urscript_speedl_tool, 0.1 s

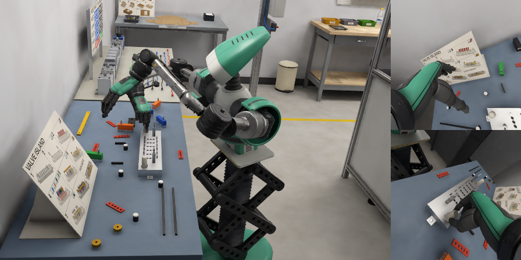R -184 821 1714, 1 100 -2, 43 -2 -90, 7, tips 17 31 124, 16 61 126, 6 45 70, -10 42 62, -21 40 56. L -238 595 1360, 0 100 0, 91 0 42, 96, tips 15 12 123, 21 -106 124, 4 -106 125, -13 -107 122, -28 -104 102. Base. Camera 897, 3 44 90, 100 -7 0

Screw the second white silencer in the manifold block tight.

speedl(in_tool([0.000, 0.000, 0.000, 0.00, 0.00, 0.00]), a=5) # right
rq_move(219) # right
set_thumb([-0.001, -0.017, 0.000]) # right
set_index([0.002, 0.015, 0.000]) # right
set_middle([0.000, 0.000, 0.000]) # right
set_ring([0.000, 0.000, 0.000]) # right
set_little([0.000, 0.000, 0.000]) # right
speedl(in_tool([0.000, 0.000, 0.000, 0.00, 0.00, 0.00]), a=5) # left
rq_move(0) # left
set_thumb([0.000, 0.000, 0.000]) # left
set_index([0.000, 0.000, 0.000]) # left
set_middle([0.000, 0.000, 0.000]) # left
set_ring([0.000, 0.000, 0.000]) # left
set_little([0.000, 0.000, 0.000]) # left
set_base([0.000, 0.000, 0.00])
